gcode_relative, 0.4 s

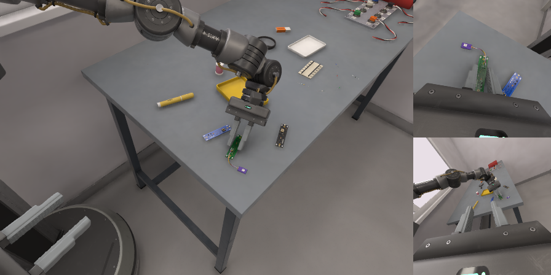R 407 -113 264, 41 90 -15, 85 -44 -28, 40. L 639 234 17, -24 -67 -71, -94 34 0, 21. Camera 604 -236 618, -6 62 -78, 99 13 2

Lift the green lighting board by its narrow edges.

T1 G91 G1 X7.0 Y10.2 Z-4.2 A-0.1 B-0.4 C1.0 S40.2
T2 G91 G1 X0.1 Y-0.2 Z9.7 A0.0 B0.0 C0.0 S0.0
